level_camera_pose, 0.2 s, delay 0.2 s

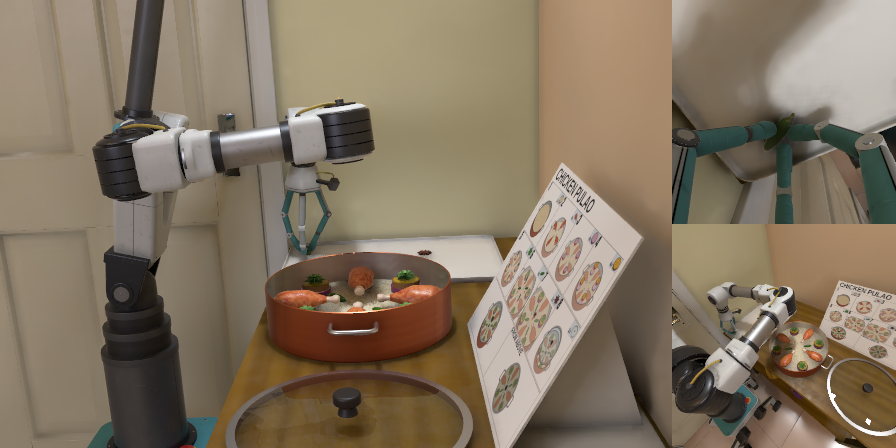R -107 527 1814, -6 99 12, -89 0 -45, 12, tips 0 -15 200, 7 6 200, -11 6 199. Base. Camera 549, -2 25 97, 100 7 0
R473632703494599512411500455012t500500500i500500500m500500500 B500500500

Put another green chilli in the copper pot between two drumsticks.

R474629703493599512410499456026t500496500i509504500m494503501
